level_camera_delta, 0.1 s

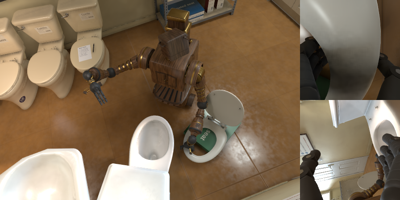R -513 1282 750, 52 22 -83, -14 97 17, 116, tips 0 -68 145, 23 66 147, 0 65 147, -23 66 147. L 124 1986 548, -19 98 -6, -98 -19 0, 79, tips 0 49 145, 23 -48 147, 0 -48 147, -23 -48 147. Camera 2027, -10 87 49, 99 12 0

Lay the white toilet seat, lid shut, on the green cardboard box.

R500500500500500500501t500500500i500501500m500500500r500500500 L500499501501500499512t500508500i500493500m500494500r500493500
